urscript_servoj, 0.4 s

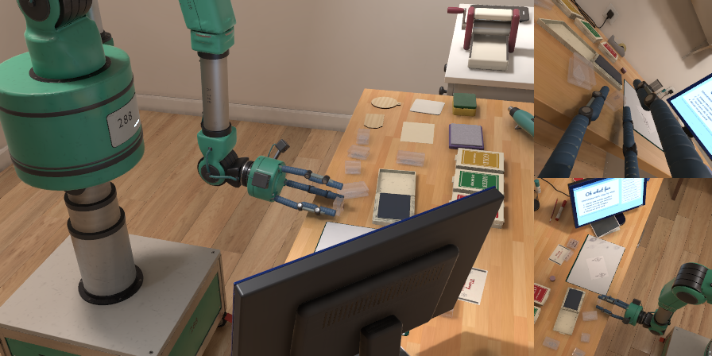R joints 5 26 81 76 0 -87 90, 710 -59 39, 99 -8 -11, 11 -1 99, 56. Torso joints 159. Camera 957 -1205 826, -29 80 -53, 95 31 -4
servoj([0.0868, 0.4511, 1.4131, 1.3315, -0.0021, -1.5171, 1.5711])
rq_move(144)
set_torso([0.159])

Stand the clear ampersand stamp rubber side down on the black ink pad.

rq_move(182)
